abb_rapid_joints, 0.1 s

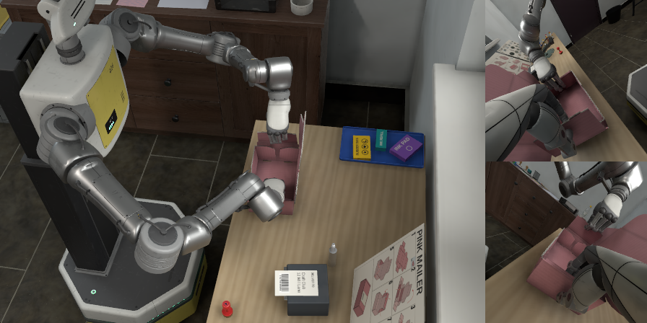R joints 65 50 -79 101 108 -35 -46, 591 -68 777, 2 17 -99, -2 99 17, 7, tips 15 32 134, 25 54 133, 7 56 133, -11 48 60. L joints 42 38 -34 114 72 -88 -20, 575 123 859, 0 13 -99, -12 98 13, 0, tips 16 -31 122, 22 -45 119, 7 -48 68, -11 -47 60. Torso joints 666. Base. Camera 806 -1146 2259, -17 63 -76, 98 19 -6
T_ROB_R: MoveAbsJ [64.6,50.4,-79.1,101.2,107.7,-35.3,-46.4], vmax, fine, tool0;
T_ROB_R: g_MoveTo 6.9;
T_ROB_R: Set_thumb [15.4,31.7,134.4];
T_ROB_R: Set_index [24.9,53.6,133.1];
T_ROB_R: Set_middle [6.5,56.1,132.5];
T_ROB_R: Set_ring [-11.4,47.7,60.4];
T_ROB_L: MoveAbsJ [42.1,38.5,-34.2,114.1,72.2,-87.9,-19.8], vmax, fine, tool0;
T_ROB_L: g_MoveTo 0.0;
T_ROB_L: Set_thumb [16.4,-30.7,121.8];
T_ROB_L: Set_index [21.6,-45.4,118.9];
T_ROB_L: Set_middle [7.3,-48.5,67.9];
T_ROB_L: Set_ring [-10.9,-47.0,60.0];
Set_torso [665.8];
Set_base [0.0,0.0,0.0];

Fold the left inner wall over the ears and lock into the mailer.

T_ROB_R: MoveAbsJ [64.0,50.1,-78.6,99.8,111.4,-36.1,-48.3], vmax, fine, tool0;
T_ROB_R: g_MoveTo 0.3;
T_ROB_R: Set_thumb [16.7,47.7,130.6];
T_ROB_R: Set_index [23.9,53.2,133.3];
T_ROB_R: Set_middle [6.4,56.7,132.6];
T_ROB_R: Set_ring [-11.0,46.4,60.9];
T_ROB_L: MoveAbsJ [42.2,37.7,-34.7,113.5,72.1,-87.5,-20.0], vmax, fine, tool0;
T_ROB_L: Set_thumb [18.5,-53.8,113.3];
T_ROB_L: Set_index [25.7,-30.2,105.6];
T_ROB_L: Set_middle [7.2,-47.7,68.6];
T_ROB_L: Set_ring [-10.9,-47.1,60.0];
Set_torso [664.7];
Set_base [0.1,0.0,0.0];
